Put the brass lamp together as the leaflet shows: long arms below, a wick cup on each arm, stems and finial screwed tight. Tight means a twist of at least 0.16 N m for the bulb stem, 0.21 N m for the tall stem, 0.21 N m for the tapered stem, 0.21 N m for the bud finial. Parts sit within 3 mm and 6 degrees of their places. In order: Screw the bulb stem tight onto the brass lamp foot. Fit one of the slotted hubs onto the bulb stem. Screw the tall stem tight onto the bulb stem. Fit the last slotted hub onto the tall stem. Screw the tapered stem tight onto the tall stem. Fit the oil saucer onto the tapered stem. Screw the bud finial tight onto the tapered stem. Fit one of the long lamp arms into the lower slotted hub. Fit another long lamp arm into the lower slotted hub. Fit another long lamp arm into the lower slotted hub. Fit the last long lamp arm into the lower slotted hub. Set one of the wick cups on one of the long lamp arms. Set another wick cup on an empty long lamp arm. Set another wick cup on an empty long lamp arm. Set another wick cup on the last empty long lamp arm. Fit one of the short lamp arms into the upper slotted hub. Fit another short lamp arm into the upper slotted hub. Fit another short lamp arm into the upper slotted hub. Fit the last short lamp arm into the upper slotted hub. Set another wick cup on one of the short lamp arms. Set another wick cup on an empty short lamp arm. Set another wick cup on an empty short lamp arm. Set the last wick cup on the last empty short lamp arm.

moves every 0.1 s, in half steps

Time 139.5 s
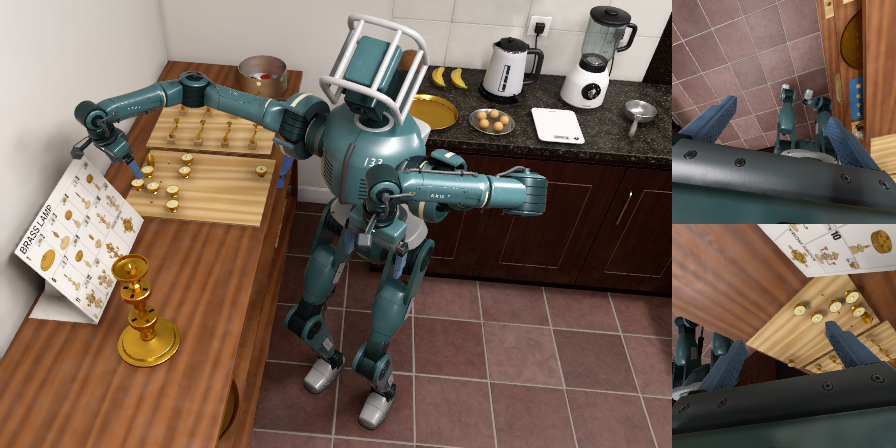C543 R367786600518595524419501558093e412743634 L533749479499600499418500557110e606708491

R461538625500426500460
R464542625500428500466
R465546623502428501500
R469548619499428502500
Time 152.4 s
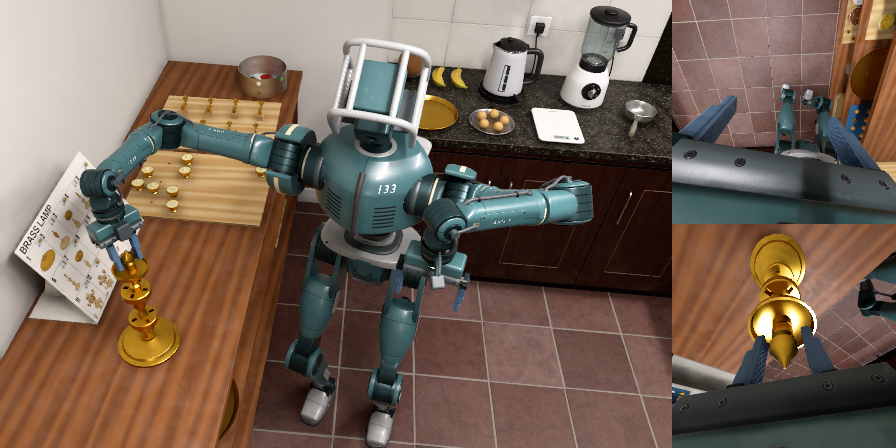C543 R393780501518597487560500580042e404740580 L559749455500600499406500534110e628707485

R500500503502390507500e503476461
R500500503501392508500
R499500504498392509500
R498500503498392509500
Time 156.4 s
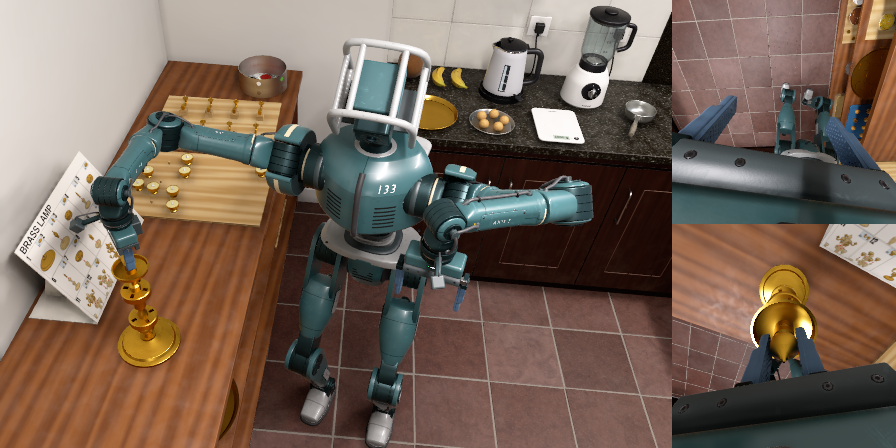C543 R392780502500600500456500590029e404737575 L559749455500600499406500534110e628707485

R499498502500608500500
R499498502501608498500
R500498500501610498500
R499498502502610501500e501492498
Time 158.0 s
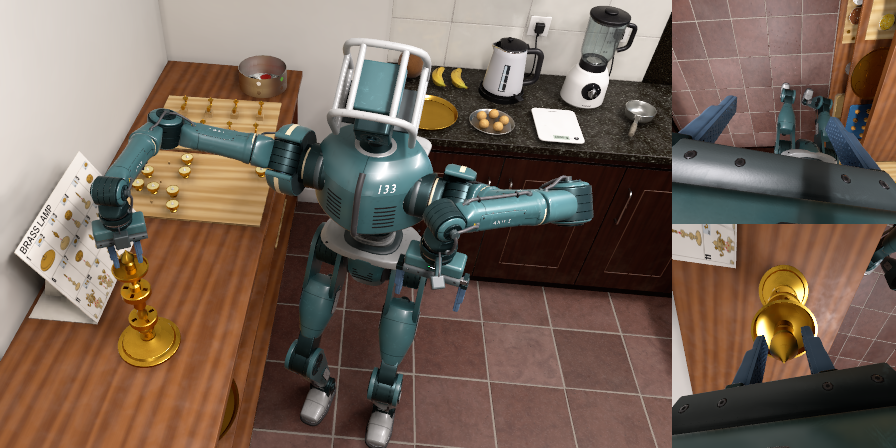C543 R392780502500600500590500543042e405736575 L559749455500600499406500534110e628707485

R500500500500394500500
R500500500500390500500
R500500500500392500500e500500500
R500500500500390500500
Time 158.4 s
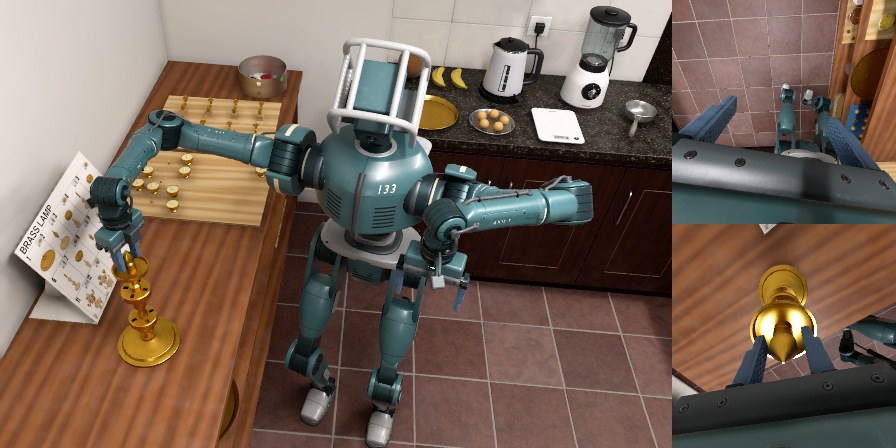C543 R392780502500600500532500595042e404737575 L559749455500600499406500534110e628707485

R498500499500390500500
R500502500500390500500
R500500500498390499500e500500503
R500500500498390499500
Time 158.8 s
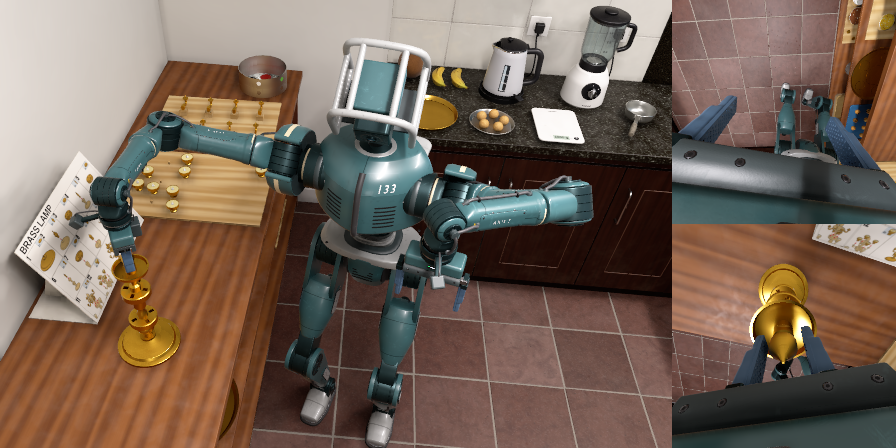C543 R392780502501600500452500588042e404737575 L559749455500600499406500534110e628707485

R500498500499392502500
R500500500499392502500
R500500500500390500500e500500500
R500500500500390500500
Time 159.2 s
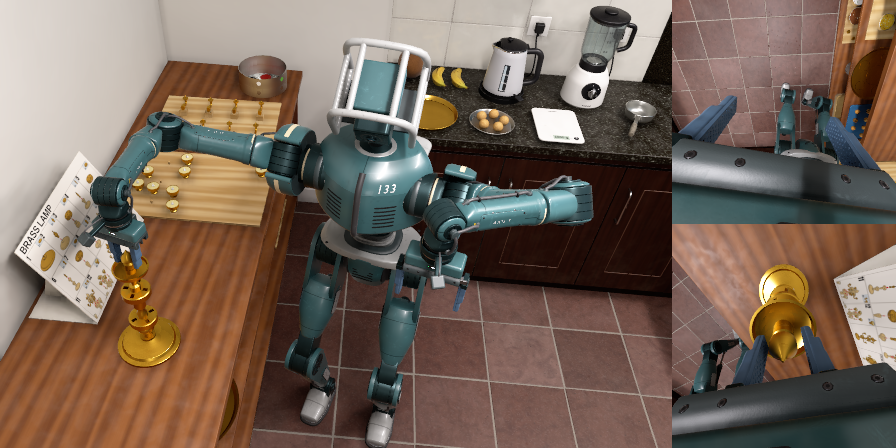C543 R392780502500600500403500526042e404738575 L559749455500600499406500534110e628707485

R500498500500390500500
R500500500500390500500
R500500500500390500500e502494501
R500500500500390500500
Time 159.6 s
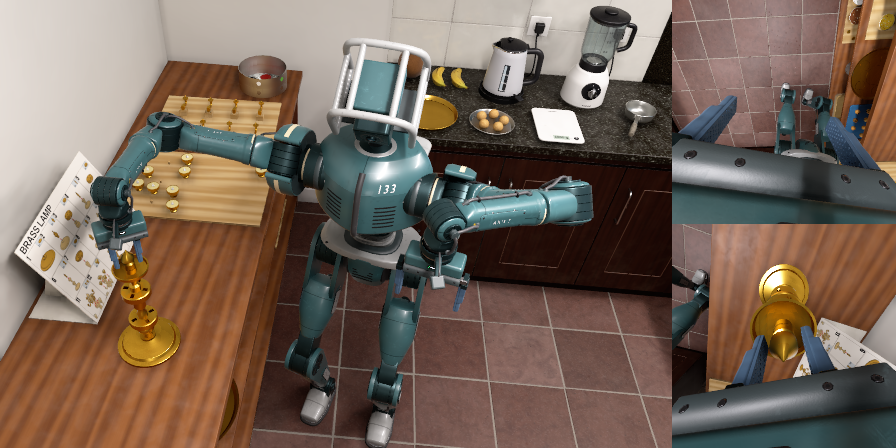C543 R392780502500600500415500447042e404738575 L559749455500600499406500534110e628707485

R500500500500390500500
R500502500501390498500
R500500500501390498500
R500500500498398499481
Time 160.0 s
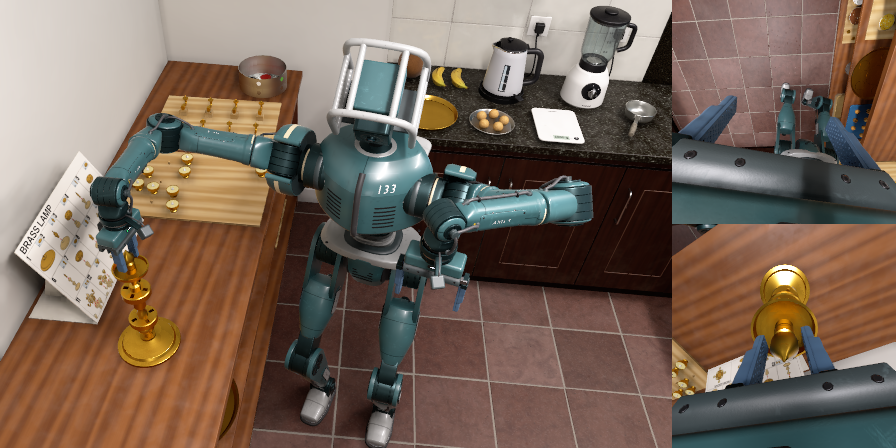C543 R392780502500600500480500402042e404738574 L559749455500600499406500534110e628707485

R500500500498436499500
R500500500500478500500
hold
R500500500500508500500
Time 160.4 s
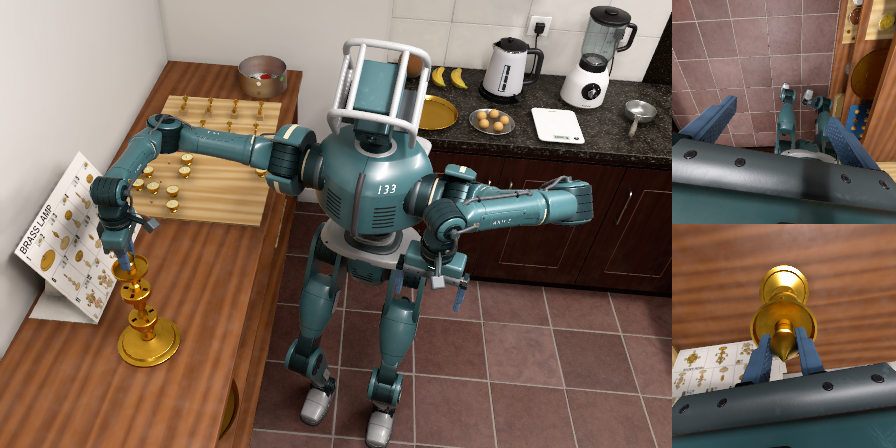C543 R392780502500600500498500400029e404739574 L559749455500600499406500534110e628707485

R500500500500546500500e502492501
R500500500502586501493
R500500500502604501504
R500500500500608500500
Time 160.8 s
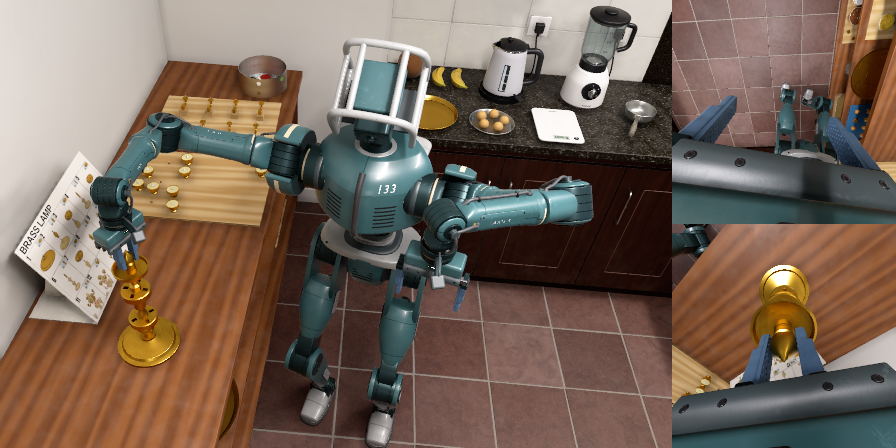C543 R392780502500600500441500419029e404738574 L559749455500600499406500534110e628707485

R500500500500610500500
R500500500500608500500e502494501
R500500500500608500500
R500500500500610500500
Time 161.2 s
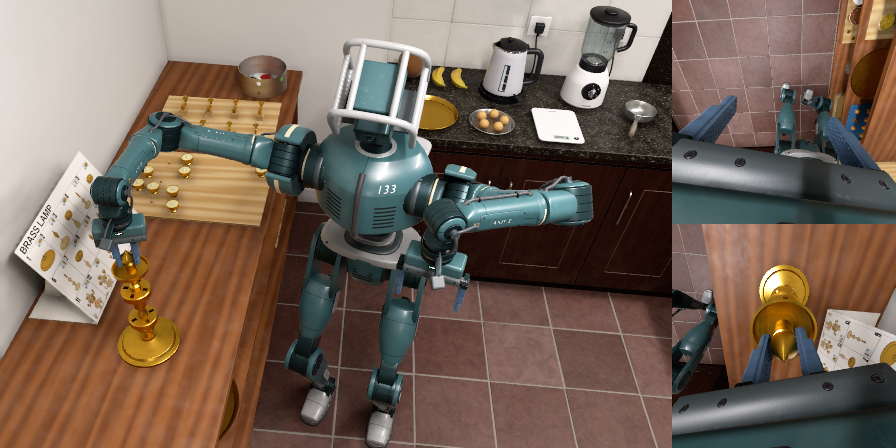C543 R392780502500600500401500487029e404738575 L559749455499600499406500534110e628707485

R500500500500610500500
R500500500500608500500e502492501
R500500500500610500500
R500500500501610498500
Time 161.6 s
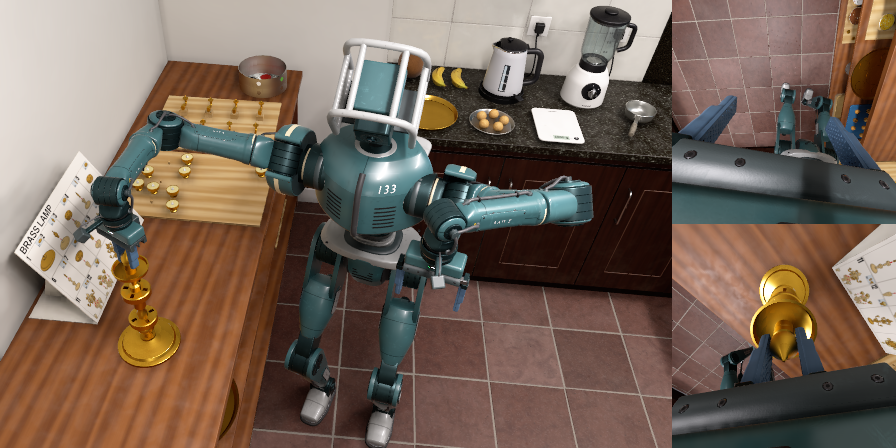C543 R392780502500600500423500563029e404737575 L559749455499600499406500534110e628707485

R500500500501610498500
R500498500502608501500
R499498502502608501500
R499498502500610500500e502492501
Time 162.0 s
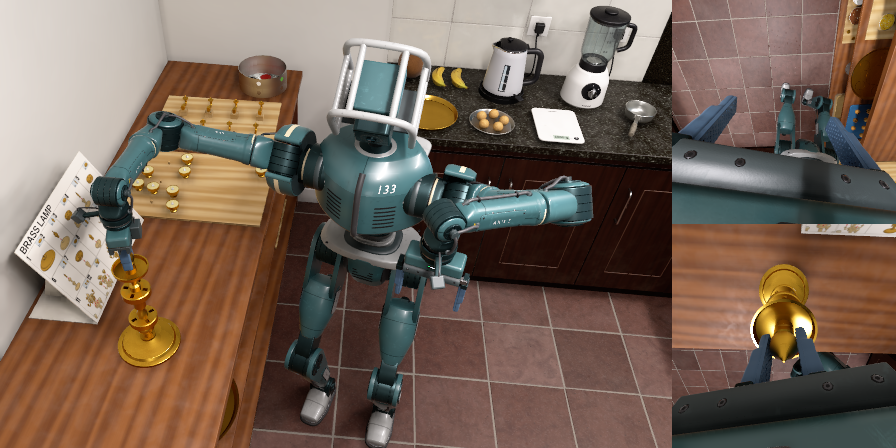C543 R392780502500600500492500600029e404737575 L559749455500600499406500534110e628707485

R499498502500610500500
R499498502502608501500
R499498502502608501500
R499498502500610500500
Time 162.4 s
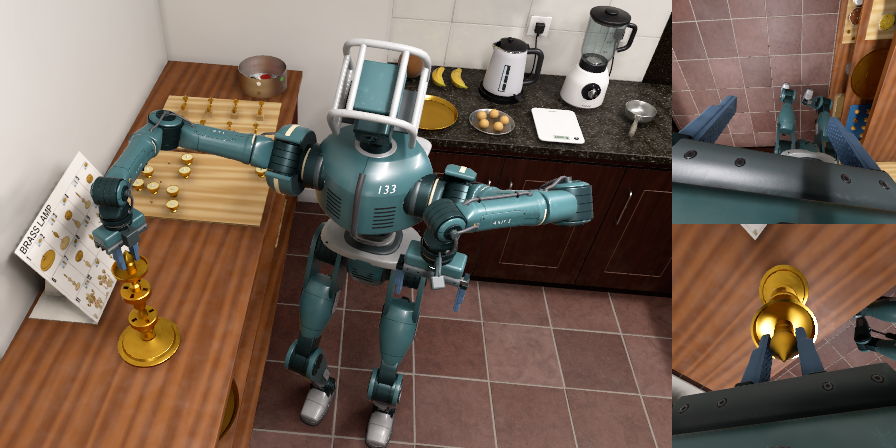C543 R392780502500600500567500574029e405736575 L559749455500600499406500534110e628707485

R499498502500610500500e502494501
R499498502500602500500
R499498502500564500500
R499498502500524500500
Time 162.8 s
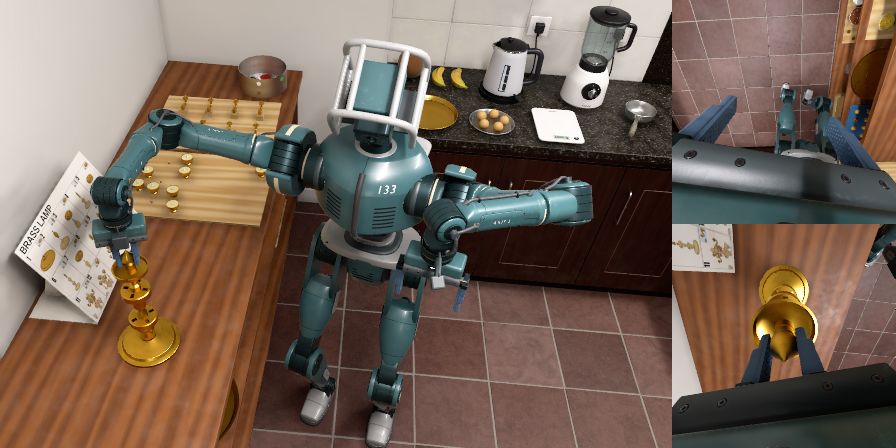C543 R392780501500600500597500525029e405736575 L559749455500600499406500534110e628707485

hold
hold
R499498502500500500513
hold
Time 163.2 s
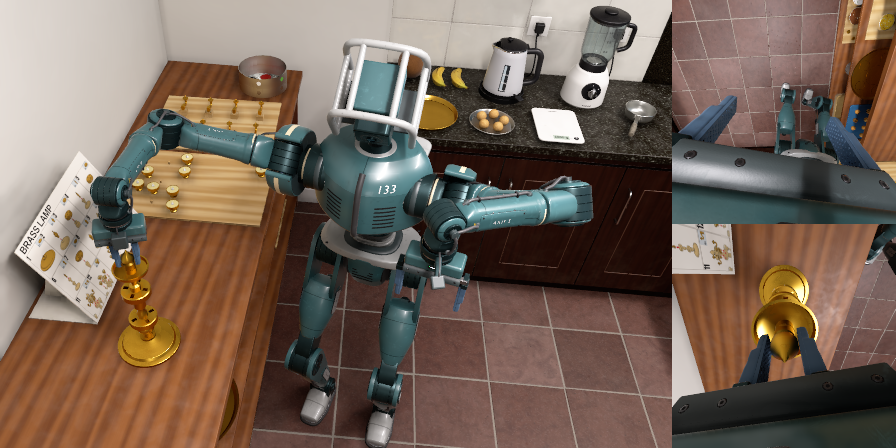C543 R392780502500600500597500524037e405736575 L559749455500600499406500534110e628707485

hold
hold
R500502500500492500500
R502500501500454500500
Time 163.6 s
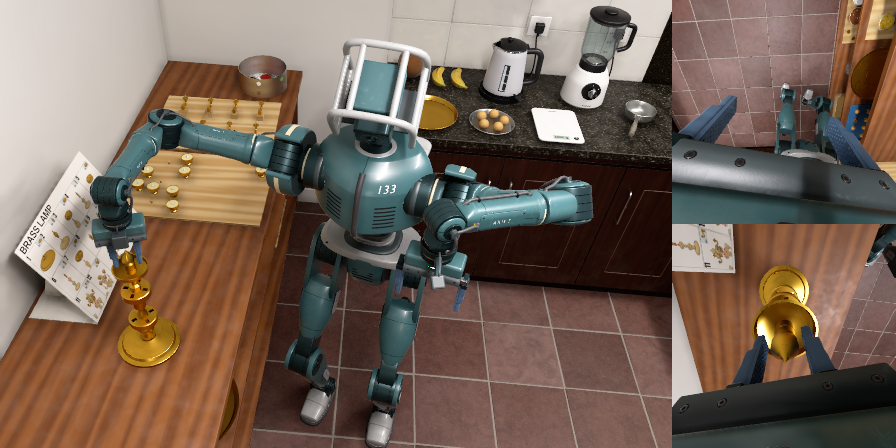C543 R392780502500600500595500530042e405736575 L559749455500600499406500534110e628707485

R502500501500414500500
R500500500500394500500e500498497
R498500499500390500500
R501500498500392500500
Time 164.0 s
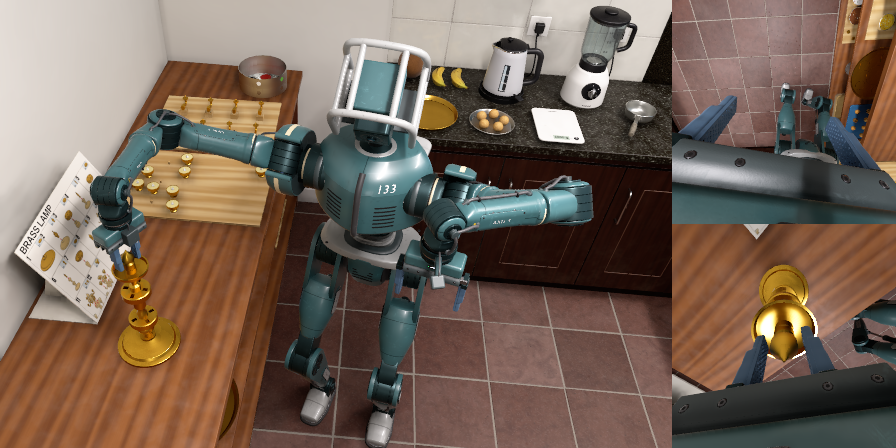C543 R392779502500600500547500588042e405736575 L559749455499600499406500534110e628707485

R500502500500392500500
R500500500500392500500
R500500500500390500500e500500500
R500500500500390500500
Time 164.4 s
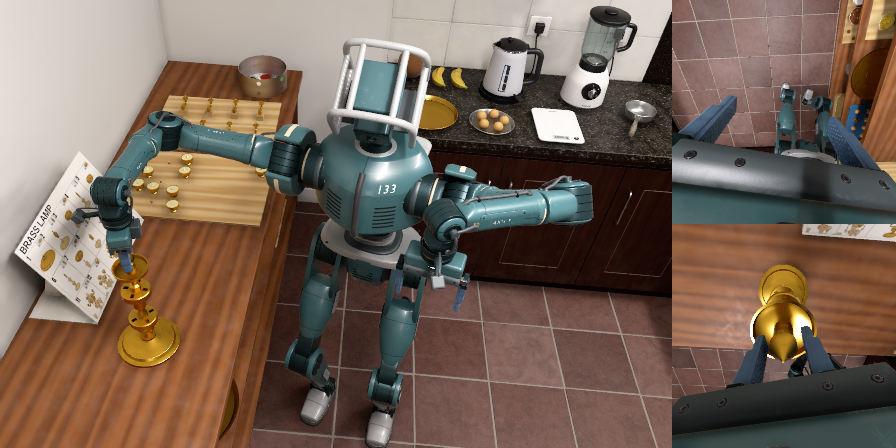C543 R392780502500600500469500595042e404737575 L559749455500600499406500534110e628707485

R500498500498390499500
R500500500498392499500e500500503
R500500500500392500500
R500500500500390500500
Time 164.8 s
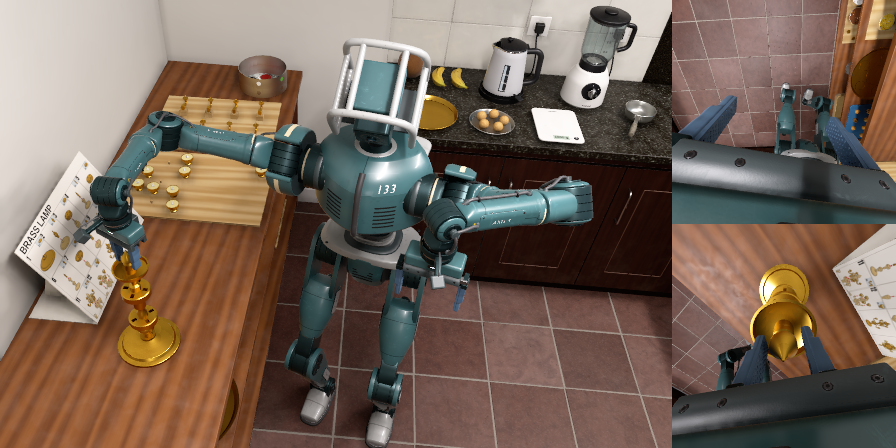C543 R392779502500600500410500543042e404737575 L559749455500600499406500534110e628707485

R500500500500390500500
R500500500500392500500
R500500500498392499500e500498503
R500500500498392499500
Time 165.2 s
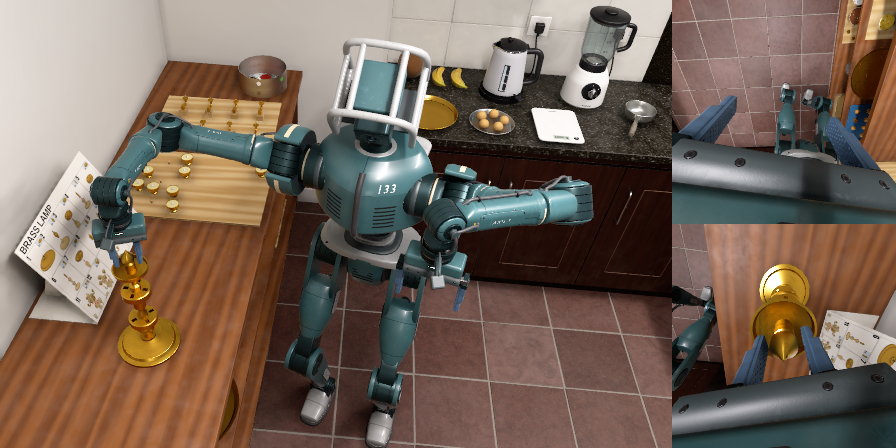C543 R392780502500600500407500464042e404738575 L559749455499600499406500534110e628707485

R500500500500392500500
R500500500500390500500
R500500500500390500500
R500500500498392499500e500500500
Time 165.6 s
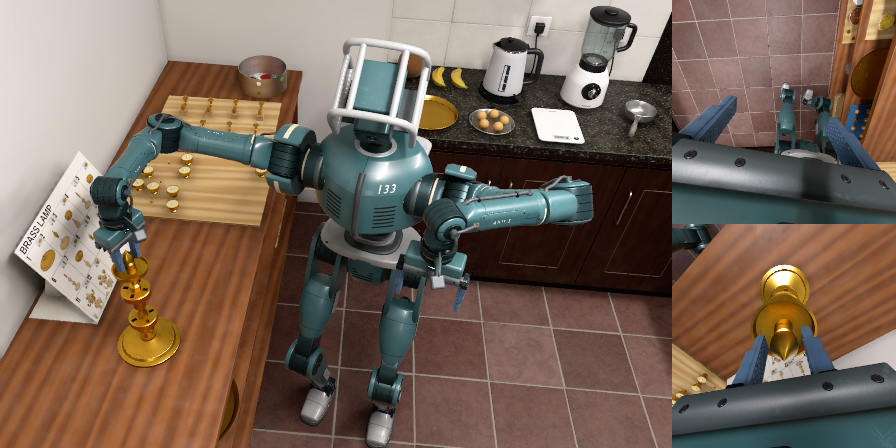C543 R392779502500600500461500408042e404739574 L559749455500600499406500534110e628707485

R500502500500400500481
R500500500500436500500
R500500500500476500500
hold
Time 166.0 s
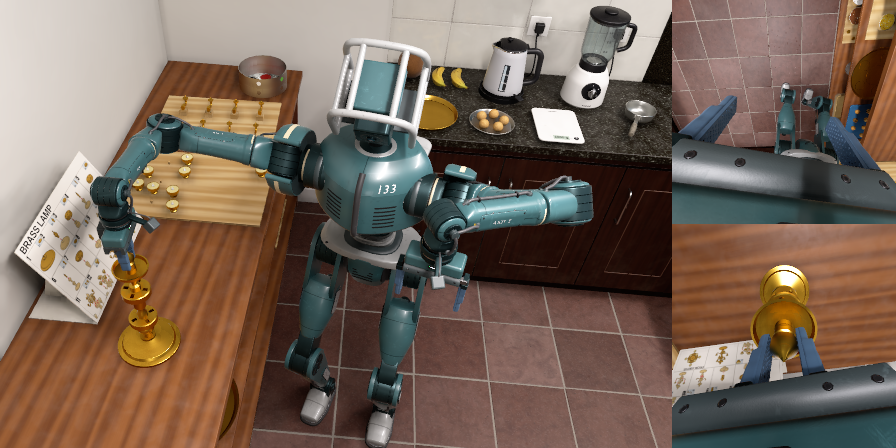C543 R392780502500600500499500400029e404739574 L559749455499600499406500534110e628707485

R500500500500508500500
R500500500500546500500
R500500500500586500493e502494501
R499500502500604500504
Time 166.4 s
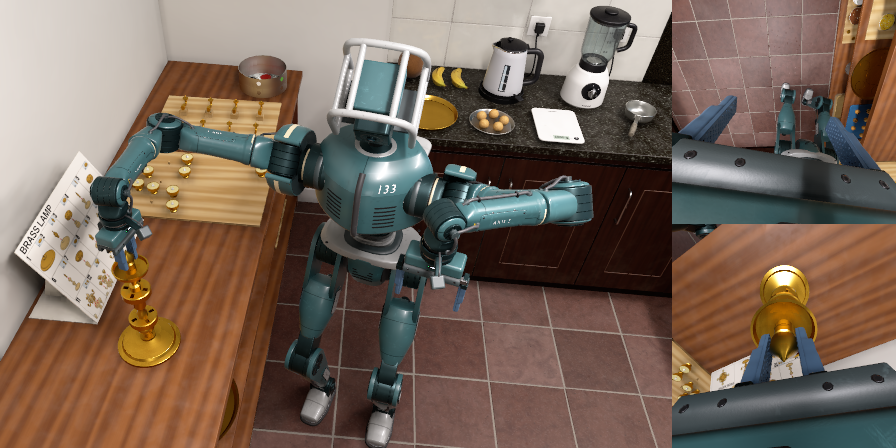C543 R392780502500600500458500409029e404738574 L559749455500600499406500534110e628707485

R500500500500608500500
R500500500500610500500
R500500500500608500500
R499500502502608501500e502492501
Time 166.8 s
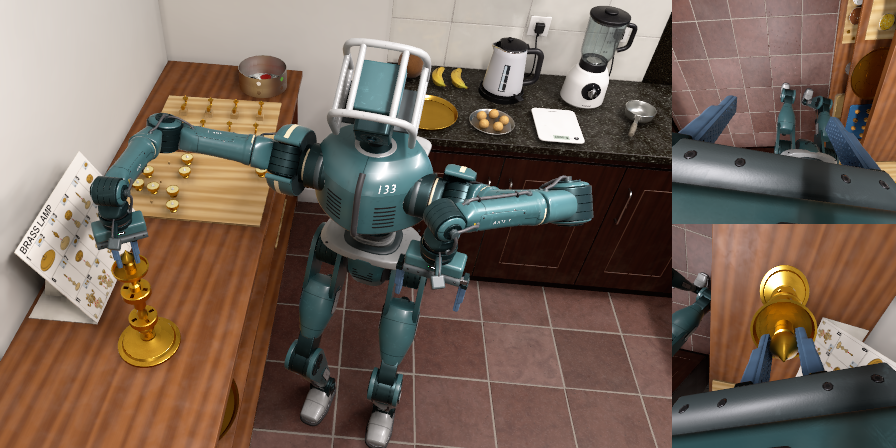C543 R392780502500600500405500467029e404738575 L559749455499600499406500534110e628707485

R499500502502610501500
R500500500500610500500
R500500500500608500500
R500500500500608500500
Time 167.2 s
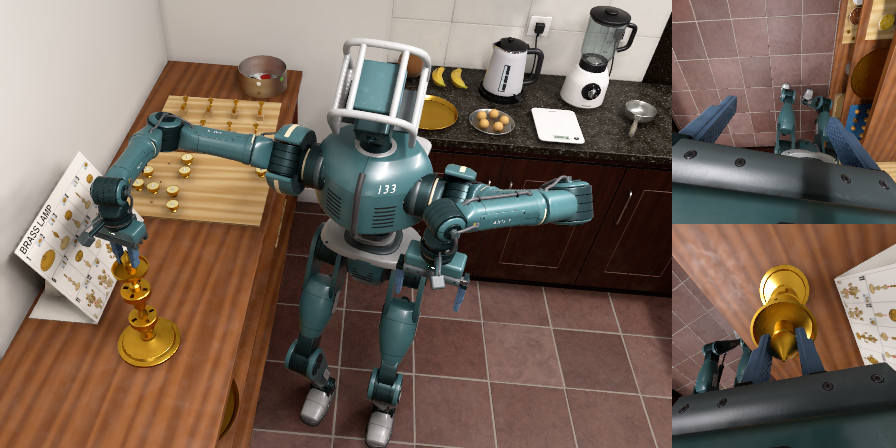C543 R392780502500600500411500546029e404738575 L559749455500600499406500534110e628707485

R499500502500610500500e502492501
R499500502500610500500
R500500500502610501500
R500500500503610500500
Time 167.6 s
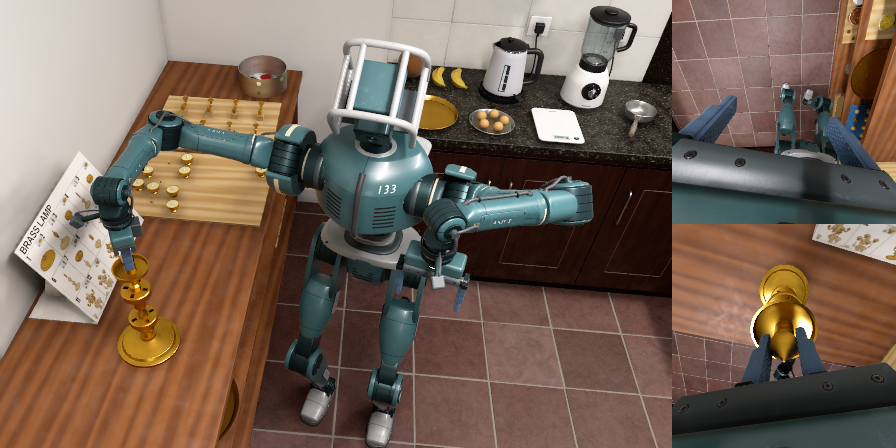C543 R392780502500600500473500596029e404737575 L559749455500600499406500534110e628707485

R499500502501610498500
R499500502500608500500e502492501
R500500500502608501500
R500500500502608501500
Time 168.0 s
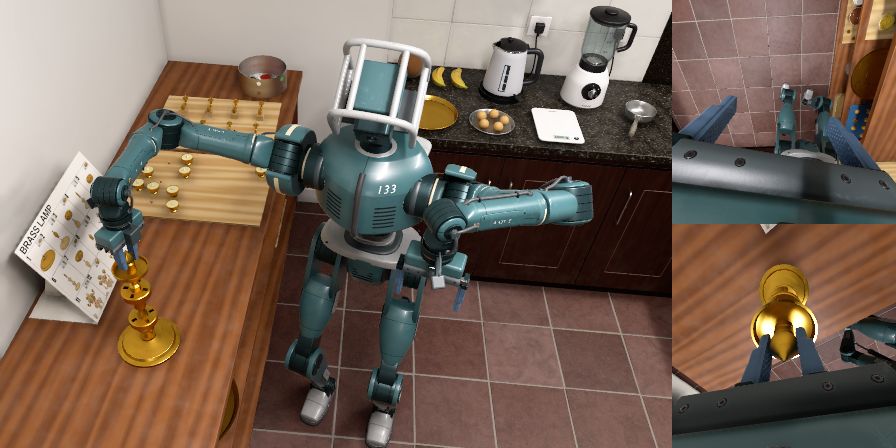C543 R392780501500600500550500587029e405736575 L559749455499600499406500534110e628707485

R499500502500610500500
R499500502501610498500
R500500500501602498500
R500498500500564500500
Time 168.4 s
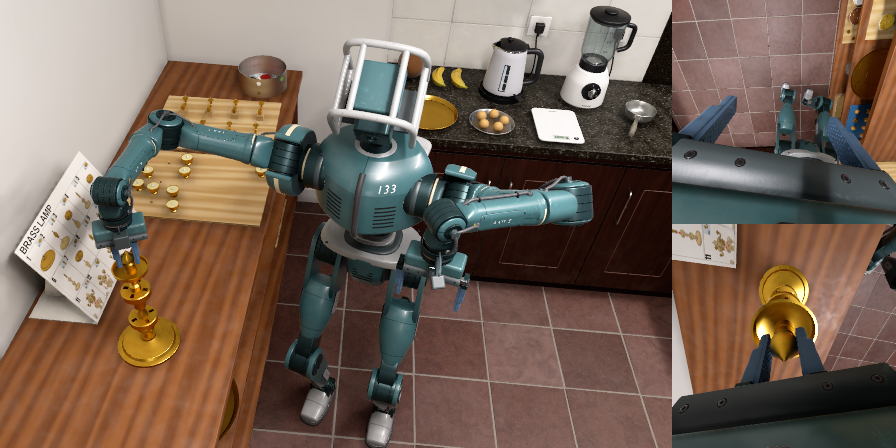C543 R392780502500600500596500529029e405736575 L559749455499600499406500534110e628707485

R499498502500524500513
hold
hold
hold
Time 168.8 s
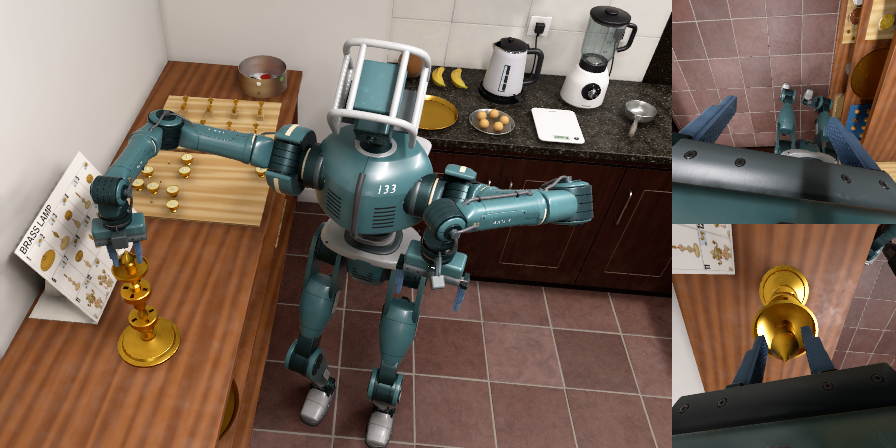C543 R392779502500600500597500524042e404736575 L559749455500600499406500534110e628707485

R501502498500492500500
R501500498500454500500e501494498
R500500500500414500500
R500500500500394500500
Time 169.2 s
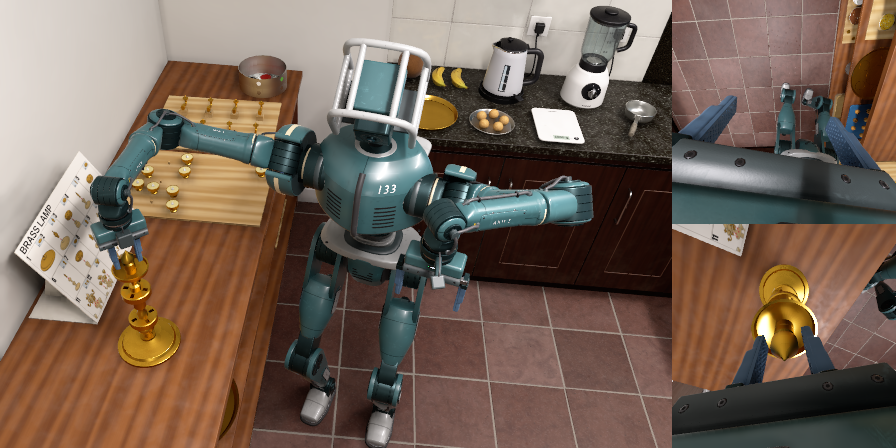C543 R392779502500600500578500562042e405736575 L559749455499600499406500534110e628707485

R502502501500390500500
R500500500500392500500e500498500
R500500500500392500500
R500498500500390500500
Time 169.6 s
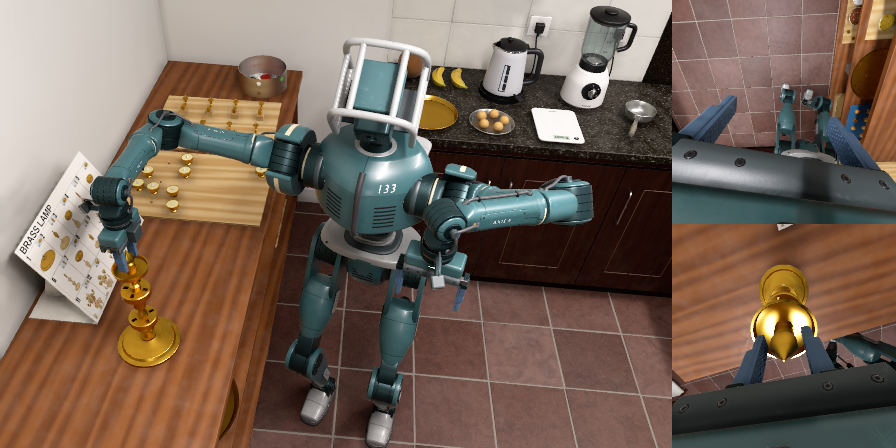C543 R392779502500600500509500600042e404736575 L559749455499600499406500534110e628707485

R499500502500390500500
R500500500500392500500
R500500500500392500500e502496501
R500500500498392499500
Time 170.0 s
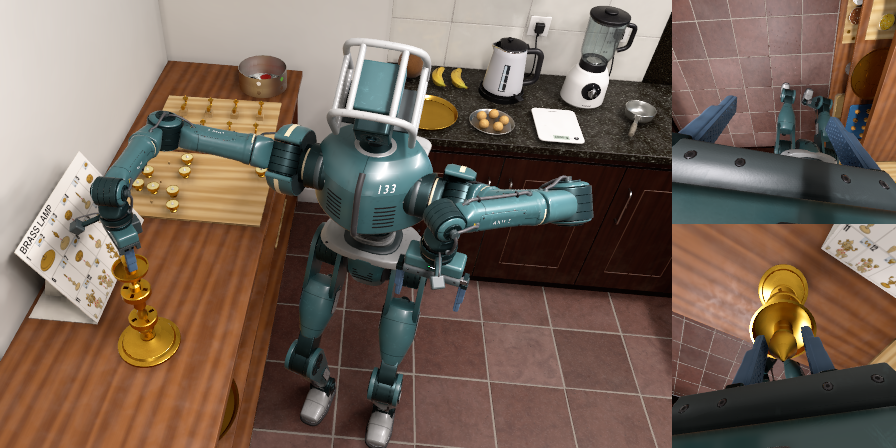C543 R392780502500600500434500575042e404737575 L559749455500600499406500534110e628707485

R500500500498390499500
R500502500500390500500
R500500500500390500500
R500500500500392500500
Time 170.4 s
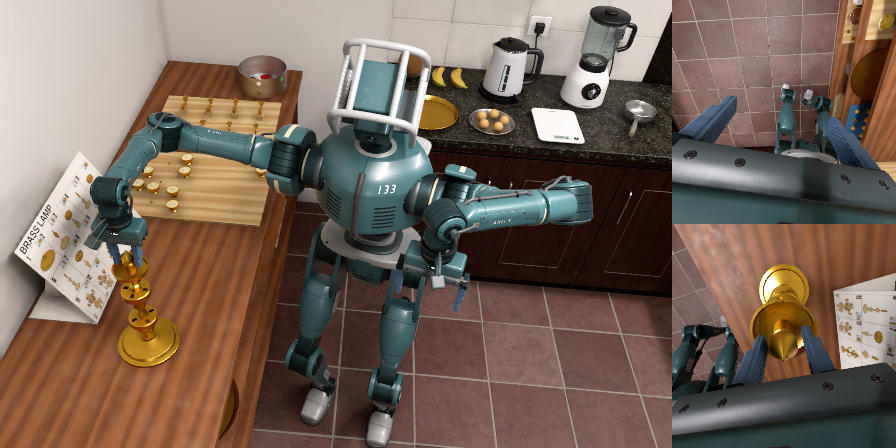C543 R392780502500600500400500503042e404738575 L559749455499600499406500534110e628707485

R500500500500392500500e500500503
R500500500500392500500
R501498498498392499500
R500500500498392499500e500498500
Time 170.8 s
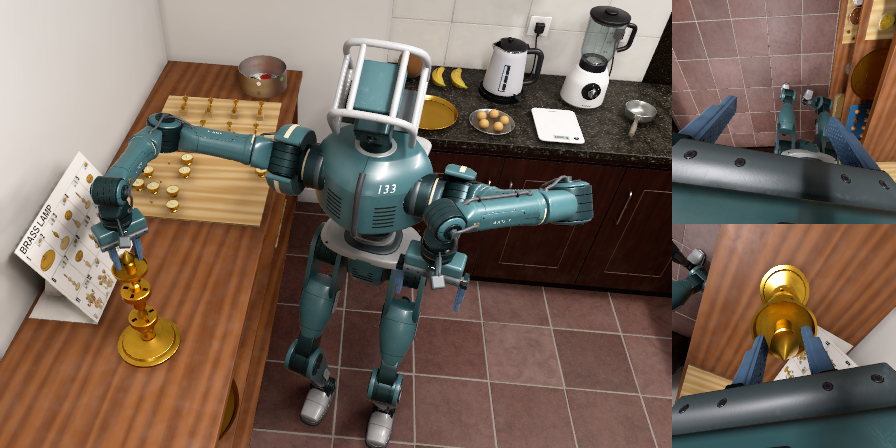C543 R392780502500600500428500430042e404738575 L559749455500600499406500534110e628707485

R500500500500390500500
R500500500500390500500
R500500500500398500500
R500500500500436500500
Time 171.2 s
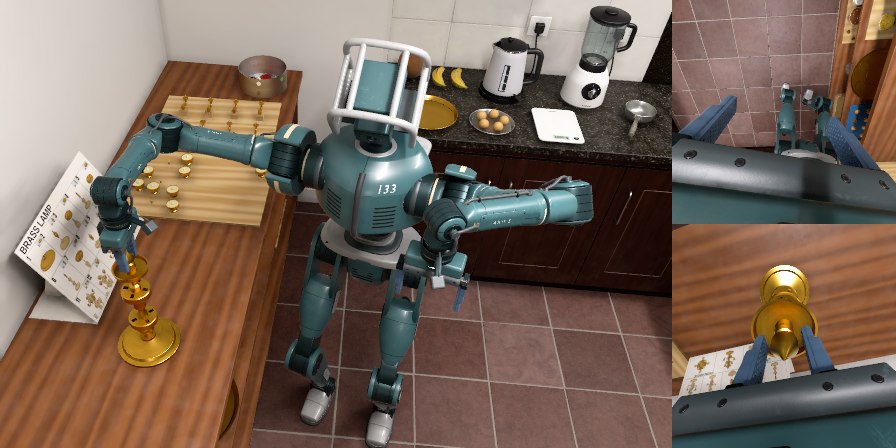C543 R392779502500600500495500400042e404739575 L559749455500600499406500534110e628707485

R500500500
hold
R500500500500500500500
hold
R500500500500500500481
hold
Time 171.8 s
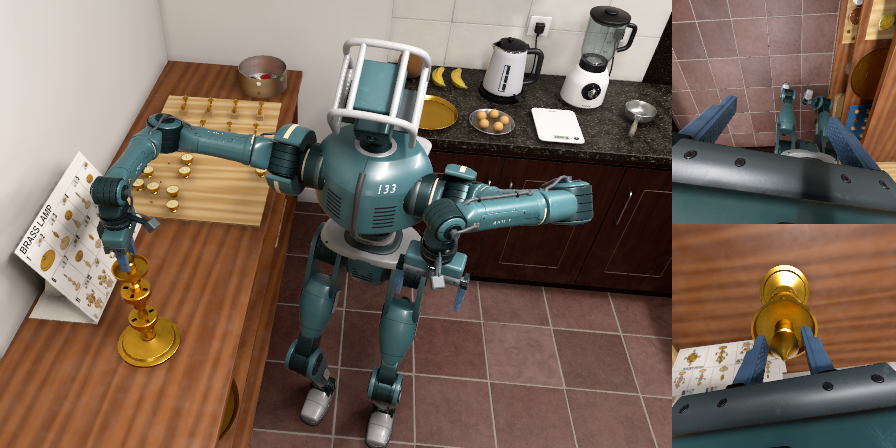C543 R392779502500600500500500400037e404739574 L559749455500600499406500534110e628707485

hold
hold
R500500500500508500500
R500500500500546500493
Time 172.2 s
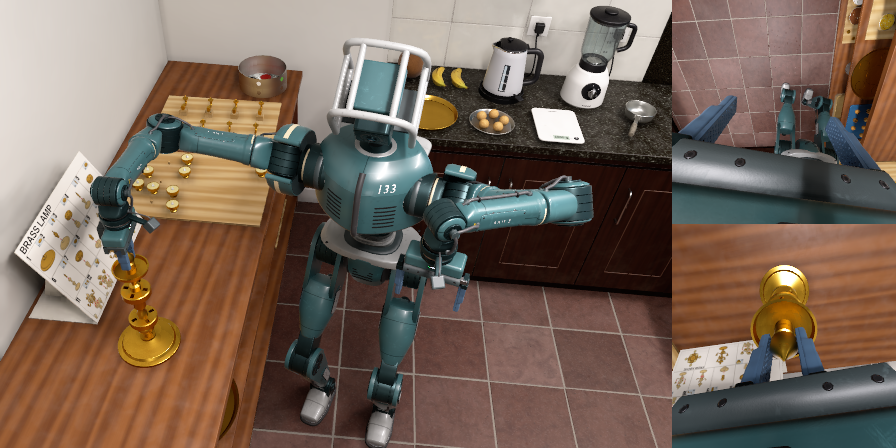C543 R392779502500600500497500400029e404739574 L559749455499600499406500534110e628707485

R500500500500586500504e502494501
R499500502500604500500
R499500502500608500500
R500500500500610500500
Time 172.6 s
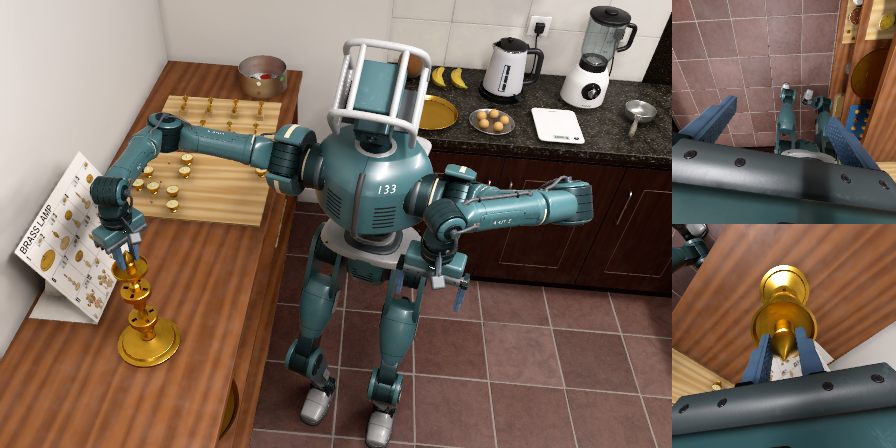C543 R392779502500600500433500426029e404738575 L559749455499600499406500534110e628707485

R500500500500608500500e502494501
R500500500500608500500
R500500500502608501500
R499500502500610500500
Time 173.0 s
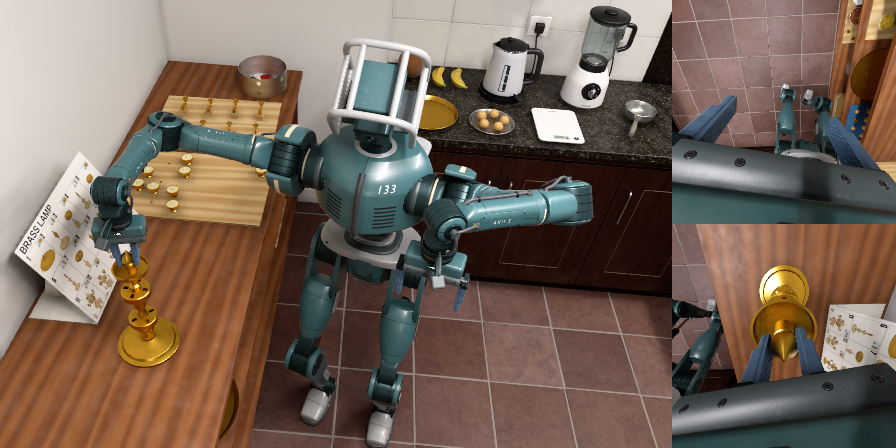C543 R392779502500600500400500497029e404738575 L559749455500600499406500534110e628707485

R499500502500610500500
R500500500500608500500e502492501
R500500500501608498500
R500500500501608498500
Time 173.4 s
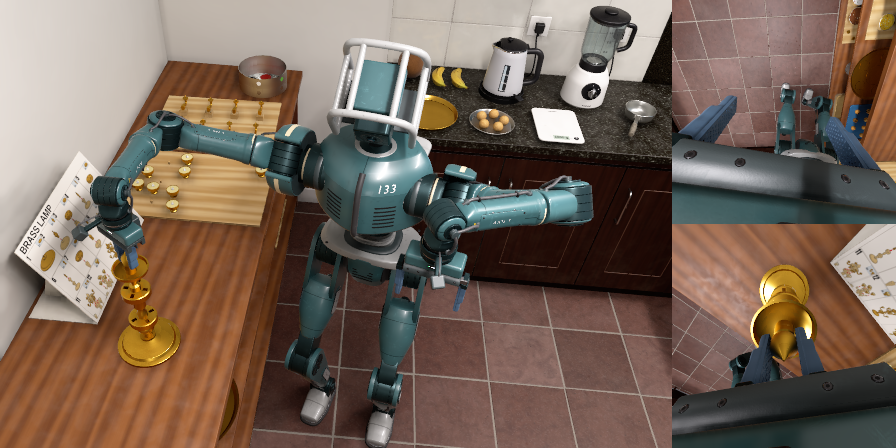C543 R392780502500600500429500570029e404737575 L559749455499600499406500534110e628707485

R499500502502610501500
R499500502502610501500
R499500502502610501500e502494501
R500500500500610500500
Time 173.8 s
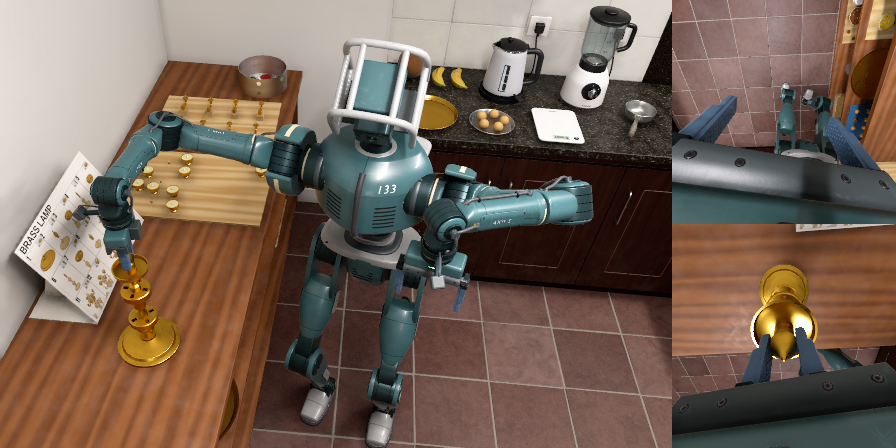C543 R392780502500600500501500600029e404737575 L559749455500600499406500534110e628707485

R500500500501612498500
R499500502501612498500
R500500500502610501500e501494498
R500500500502612501500
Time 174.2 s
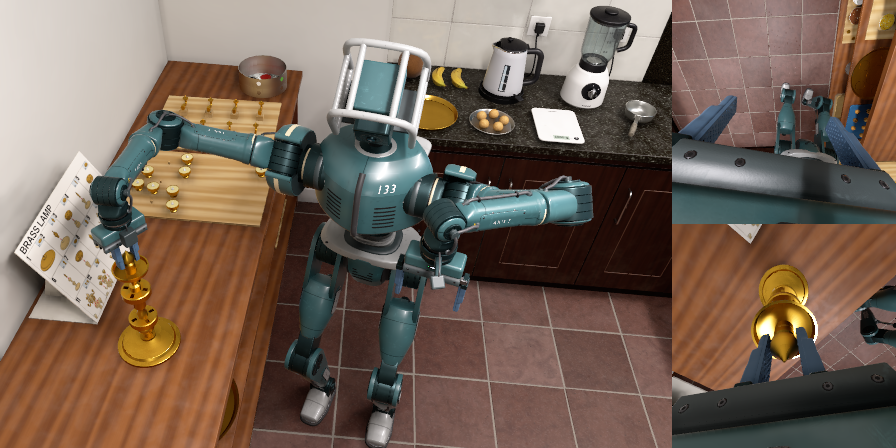C543 R392780502500600500574500568029e405736575 L559749455500600499406500534110e628707485

R500500500500602500490
R500500500500566500504
hold
R500500500500506500500
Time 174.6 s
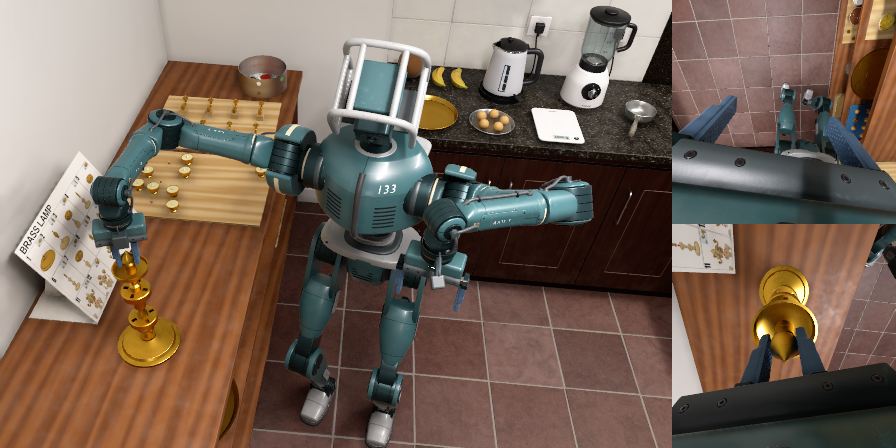C543 R392780502500600500597500526029e405736575 L559749455499600499406500534110e628707485

hold
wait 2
R500500500500502500523
hold
hold
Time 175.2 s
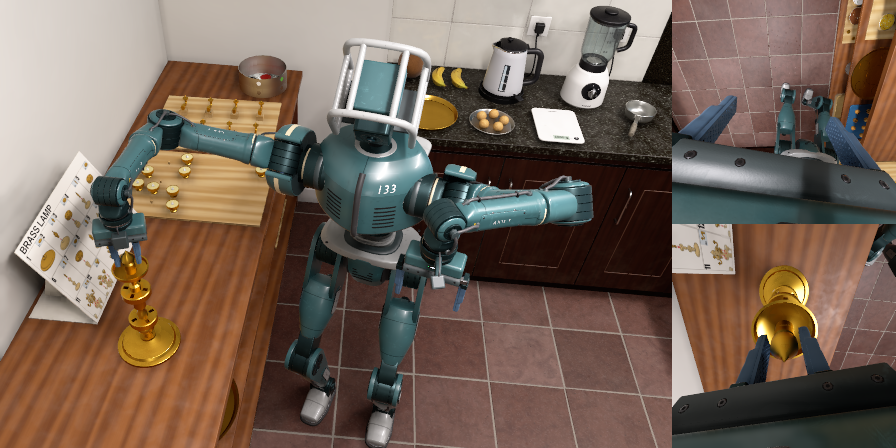C543 R392780502500600500597500525041e405736575 L559749455500600499406500534110e628707485

hold
hold
hold
R500488500
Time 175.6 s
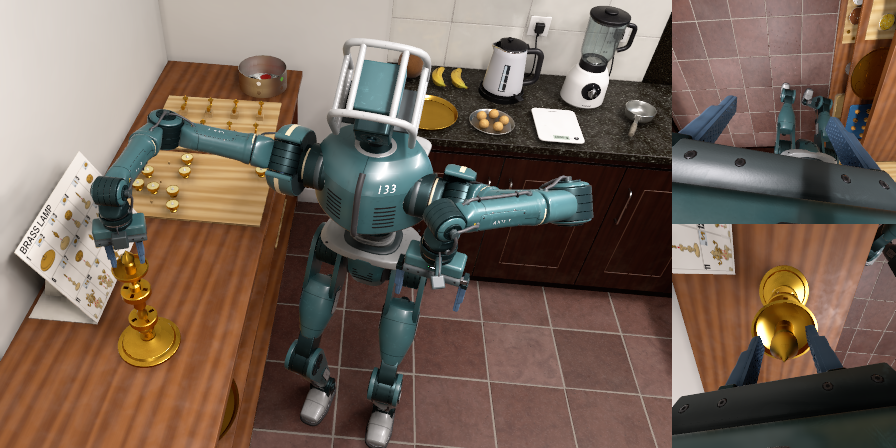C543 R392780502500600500597500524052e405736575 L559749455500600499406500534110e628707485

R500464500
R496452512498502499500
R484458536495510496500
R459472554493520497500
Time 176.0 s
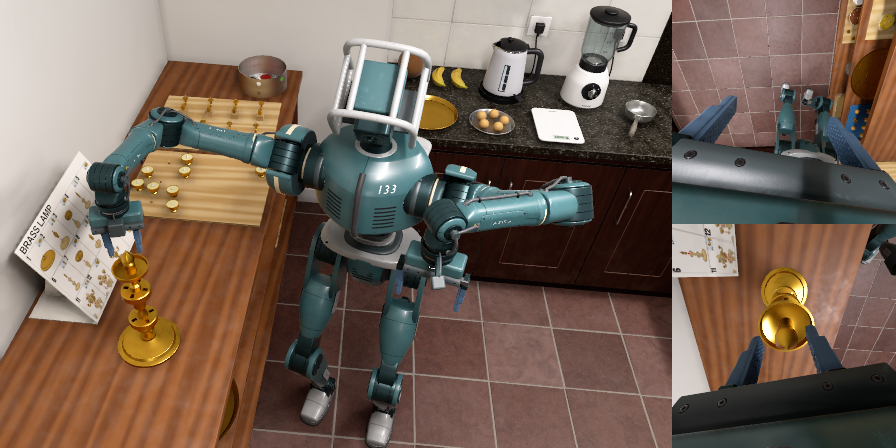C543 R391772504500600499597500523052e405736577 L559749455499600499406500534110e628707485

R428486558493526497500e500518541
R420500552496524499500
R438512540500514500500
R462516526
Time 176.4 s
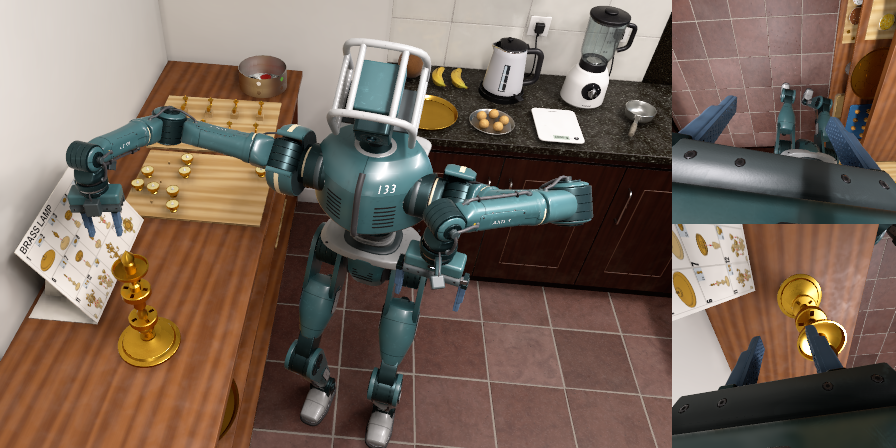C543 R377770515502600494600499506052e405740584 L559749455499600499406500534110e628707485

R483510512
R496502502
hold
hold
